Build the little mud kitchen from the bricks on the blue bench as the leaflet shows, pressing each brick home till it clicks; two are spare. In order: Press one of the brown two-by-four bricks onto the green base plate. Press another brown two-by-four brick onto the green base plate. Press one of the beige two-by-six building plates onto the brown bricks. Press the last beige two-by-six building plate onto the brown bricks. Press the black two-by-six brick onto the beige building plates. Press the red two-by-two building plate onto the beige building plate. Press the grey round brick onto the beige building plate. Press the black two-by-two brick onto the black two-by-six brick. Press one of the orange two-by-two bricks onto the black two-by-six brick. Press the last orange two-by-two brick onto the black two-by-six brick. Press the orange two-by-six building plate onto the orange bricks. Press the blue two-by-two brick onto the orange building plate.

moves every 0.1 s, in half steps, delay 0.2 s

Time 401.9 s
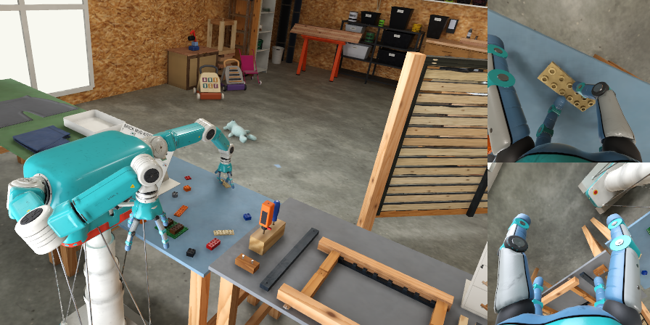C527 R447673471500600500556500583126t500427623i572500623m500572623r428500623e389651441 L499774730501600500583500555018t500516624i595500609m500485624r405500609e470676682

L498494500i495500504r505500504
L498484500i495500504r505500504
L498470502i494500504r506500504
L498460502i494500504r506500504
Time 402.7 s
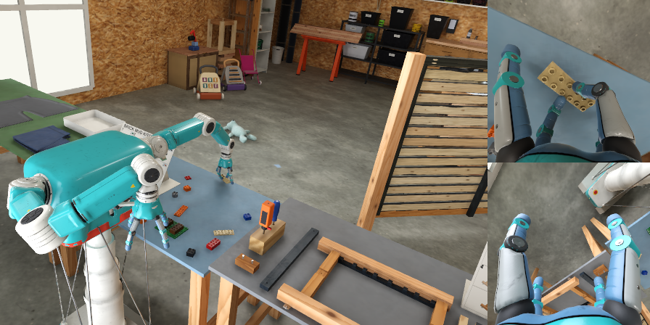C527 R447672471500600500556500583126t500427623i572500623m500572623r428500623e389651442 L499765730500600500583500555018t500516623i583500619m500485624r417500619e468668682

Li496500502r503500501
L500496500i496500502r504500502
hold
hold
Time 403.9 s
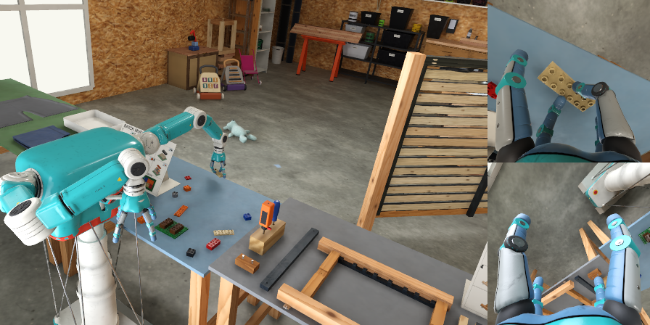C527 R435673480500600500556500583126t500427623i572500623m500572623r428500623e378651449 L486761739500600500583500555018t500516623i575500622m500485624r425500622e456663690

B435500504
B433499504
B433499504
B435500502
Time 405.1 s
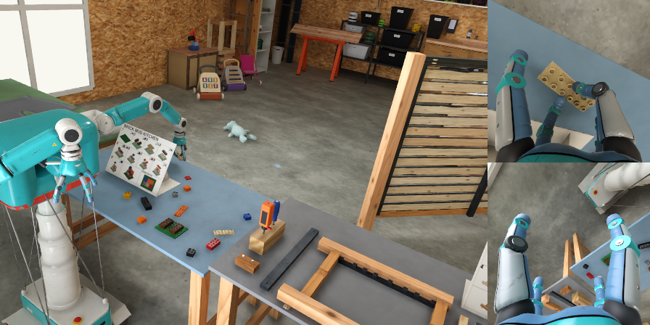C527 R377672520501600500555500584126t500427623i572500623m500572623r428500623e320651489 L426761780501600500583500556018t500516623i575500622m500485624r425500622e395663731

hold
L512496485
L526494471500498500500
L544490453500496500500
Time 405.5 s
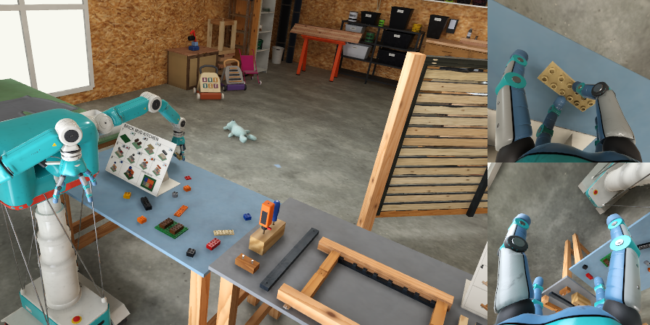C527 R377673520500600500555500584126t500427623i572500623m500572623r428500623e319651490 L425761780500600500582500557018t500516623i575500622m500485624r425500622e393663732

L559490437500494500500
L567490424500494500500
L569488420500494500500
L568488416498492500500
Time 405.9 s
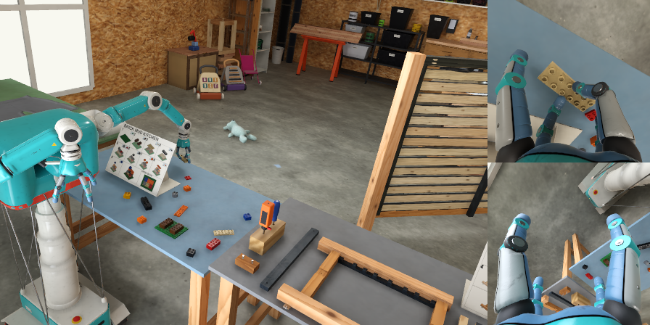C527 R377673520500600500555500584126t500427623i572500623m500572623r428500623e319651490 L436760769500600500580500559018t500516623i575500622m500485624r425500622e394661731

R498498500 L564490412498492500500
L560492409500494500500
L555492406500494500500
L551492404500492500500
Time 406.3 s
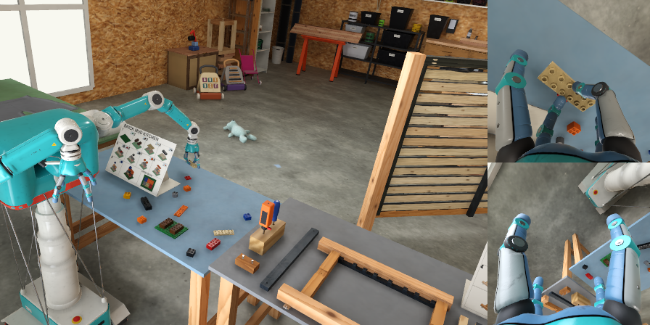C527 R377673520500600500555500584126t500427623i572500623m500572623r428500623e319651490 L451758750501600500577500563018t500516623i575500622m500485624r425500622e397660728

L545494401500492500500
L541494401500494500500e530498468
L535494400500494500500e533500466
L530494395500494500500
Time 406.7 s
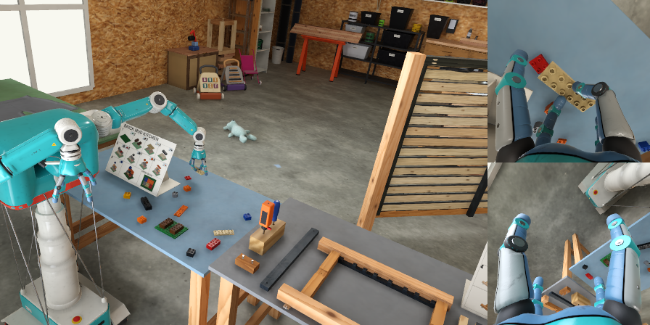C527 R377673520500600500555500584126t500427623i572500623m500572623r428500623e319651490 L462757729501600500574499567018t500516623i575500622m500485624r425500622e403661724

L522496394500494500500
L514496391498492500500
L508498394500492500500
L502498391500494500500
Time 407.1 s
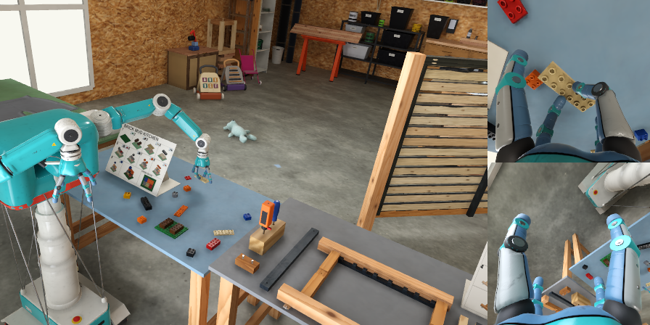C527 R377673520500600500555500584126t500427623i572500623m500572623r428500623e319651490 L469757706501600500571499571018t500516623i575500622m500485624r425500622e409661717

L496498391500494500500
L490500392500492500500
L482500393500492500500
L476500394500494500500e524496453
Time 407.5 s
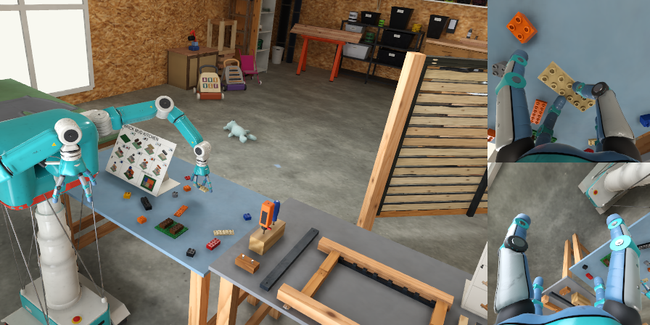C527 R377673520500600500555500584126t500427623i572500623m500572623r428500623e319651490 L469757682501600501567499574018t500516623i575500622m500485624r425500622e415661709

L471500395498494500500e523490449
L467502397498494500500e521494448
L461504400500492500500
L457504401500492500500
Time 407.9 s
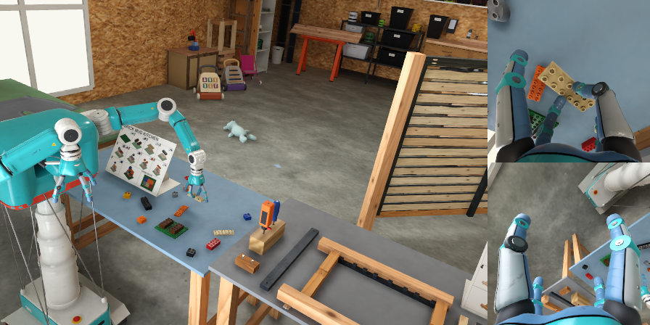C527 R377673520500600500555500584126t500427623i572500623m500572623r428500623e319651490 L465758659501600500563499577018t500516623i575500622m500485624r425500622e420660698

L453504401500494500500
L450506405500494500500
L448506408500494500500
L452508421500494500500
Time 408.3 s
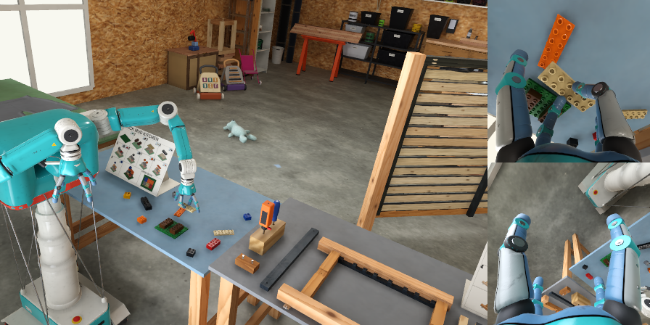C527 R377673520500600500555500584126t500427623i572500623m500572623r428500623e319651490 L455759637502600501559499581018t500516623i575500622m500485624r425500622e425660686

L458510434500494500500
L472516456
L485520476
L493514491
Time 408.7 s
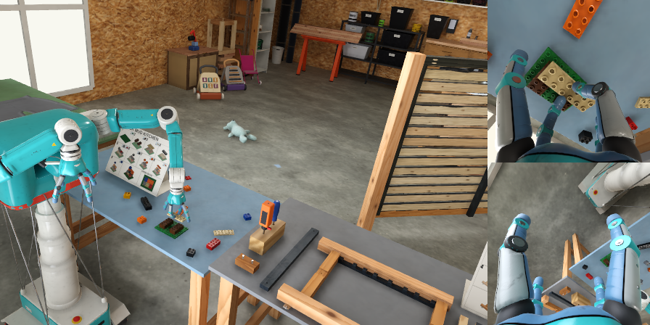C527 R377673520500600500555500584126t500427623i572500623m500572623r428500623e319651490 L446762620502600501556498583018t500516623i575500622m500485624r425500622e427661673

hold
hold
hold
hold
